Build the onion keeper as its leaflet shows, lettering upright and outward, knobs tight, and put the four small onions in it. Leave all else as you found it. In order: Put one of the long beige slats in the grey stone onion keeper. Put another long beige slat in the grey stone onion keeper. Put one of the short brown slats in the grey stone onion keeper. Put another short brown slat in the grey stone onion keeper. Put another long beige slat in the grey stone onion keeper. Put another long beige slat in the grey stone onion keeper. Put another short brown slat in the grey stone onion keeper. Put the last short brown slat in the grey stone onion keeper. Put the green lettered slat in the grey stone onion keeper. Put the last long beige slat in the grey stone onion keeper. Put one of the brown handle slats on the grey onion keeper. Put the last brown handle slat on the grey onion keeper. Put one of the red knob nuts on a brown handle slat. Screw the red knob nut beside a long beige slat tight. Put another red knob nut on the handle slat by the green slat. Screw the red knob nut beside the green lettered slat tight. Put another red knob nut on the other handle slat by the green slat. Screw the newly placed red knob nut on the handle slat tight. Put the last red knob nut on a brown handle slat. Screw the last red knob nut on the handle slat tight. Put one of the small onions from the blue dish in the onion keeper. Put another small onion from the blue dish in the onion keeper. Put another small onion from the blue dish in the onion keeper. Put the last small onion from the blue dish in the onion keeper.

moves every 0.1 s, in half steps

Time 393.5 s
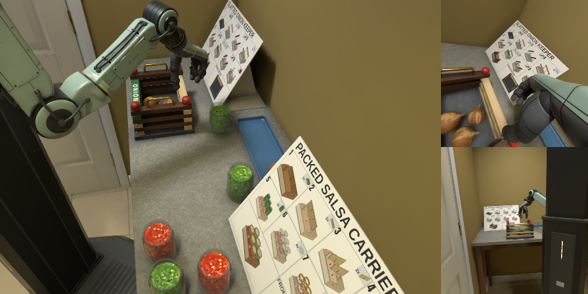C543 R478637473490599499568508572062t519516649i531597650m509597650r487549580e409609393

R599490458495540496500
R598492452497540495500
R596496446497540495500
R594502443496542493500
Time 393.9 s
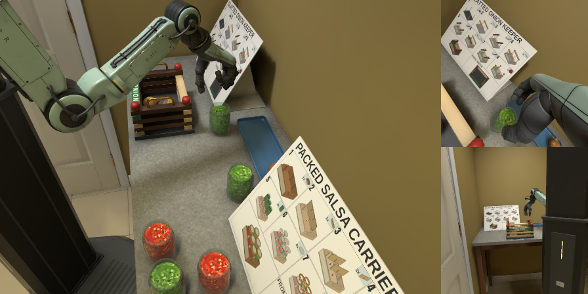C543 R500635462491600499587508548062t519516649i531597650m509597650r487549580e417607396

R592504439496542493500
R586510434497544495500
R582514429497546495500
R577520425497548495500
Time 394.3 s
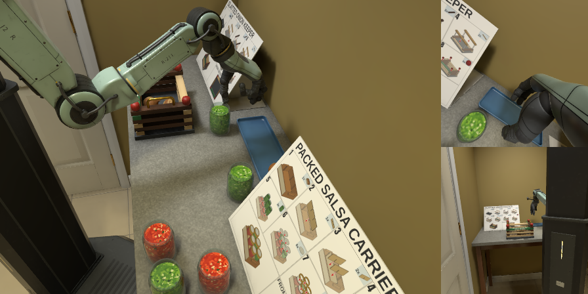C543 R520637448494600500599506516062t519516649i531597650m508597650r487549580e424605396

R571524422497548495500
R565528416497550495500
R561532414498554494500
R552538413498558494500
